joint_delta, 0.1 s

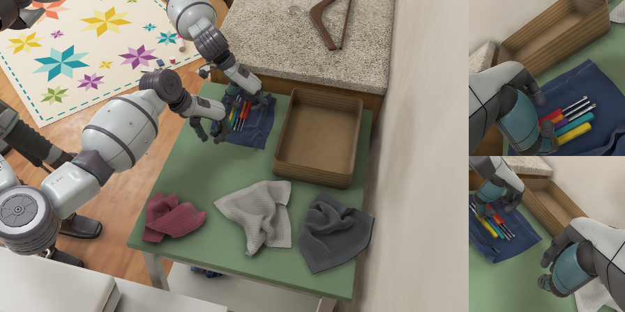R joints 104 36 -80 113 -132 73 -123, 718 17 106, 1 0 -100, 93 37 1, 13, tips 22 41 153, 30 75 154, 6 75 154. L joints 96 54 -77 107 44 -66 59, 778 229 29, -1 0 -100, -100 1 1, 18, tips 24 -31 133, 25 -85 135, 8 -54 93. Torso joints 400. Camera 1004 -855 1079, -16 63 -76, 97 23 -1

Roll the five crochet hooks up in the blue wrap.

R500500500500500500500499t500500500i500500500m500499500 L496501500505484503508501t500500500i501500499m500500500
